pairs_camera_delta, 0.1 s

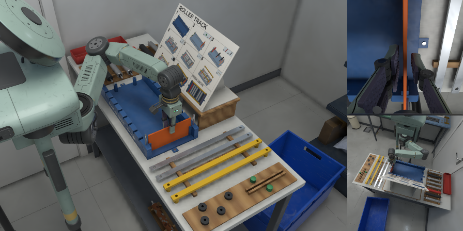R -14 46 1379, -1 73 68, 52 59 -62, 18. Base. Camera 1076, 1 -73 -68

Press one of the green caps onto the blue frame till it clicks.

position x=+7 y=-17 z=-22 rotation rx=+0.0 ry=-1.1 rz=-1.1 grip=+9 | base forward=+0 left=+0 turn_left=+0.0
